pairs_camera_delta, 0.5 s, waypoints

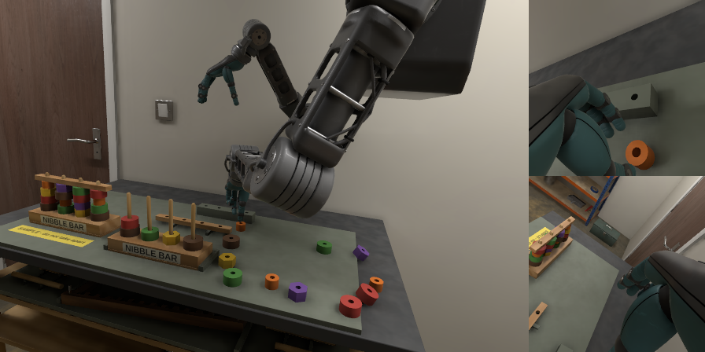R -142 -234 925, -7 97 23, -96 -13 24, 96, tips 15 -12 123, 21 106 124, 4 106 125, -13 107 122. L -79 119 930, -7 97 23, 25 24 -94, 39, tips 15 -20 124, 24 -74 125, 6 -74 125, -10 -40 66. Base. Camera 400, 7 -97 -23

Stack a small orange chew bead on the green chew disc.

R: position x=+0 y=+0 z=+0 | L: position x=+6 y=+33 z=+7 rotation rx=+0.1 ry=-0.1 rz=+0.4 grip=-14 thumb thumb_x=+0 thumb_y=-8 thumb_z=+0 index index_x=+0 index_y=+9 index_z=+0 middle middle_x=+0 middle_y=+7 middle_z=+0 ring ring_x=+0 ring_y=+0 ring_z=-1 | base forward=+0 left=+0 turn_left=+0.0
